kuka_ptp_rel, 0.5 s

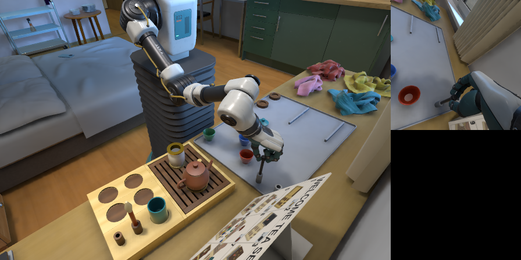R joints 52 -3 71 26 -92 -45, 647 -121 124, 0 0 -100, 59 81 0, 10, tips 15 35 124, 24 60 125, 6 59 125, -10 40 66, -22 39 59. Torso joints 261. Base. Camera 901 -565 631, -62 46 -63, 62 78 -4

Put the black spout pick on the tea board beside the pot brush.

PTP_REL {A1 0.76, A2 -0.02, A3 0.76, A4 0.02, A5 -1.34, A6 0.71}
GRIP(0.0)
SET_thumb({thumb_x 1.0, thumb_y 12.5, thumb_z -4.5})
SET_index({index_x -1.8, index_y -6.1, index_z -2.3})
SET_middle({middle_x -0.1, middle_y -5.5, middle_z -2.8})
SET_ring({ring_x 0.0, ring_y 0.0, ring_z -2.6})
SET_little({little_x 0.8, little_y 0.0, little_z -2.9})
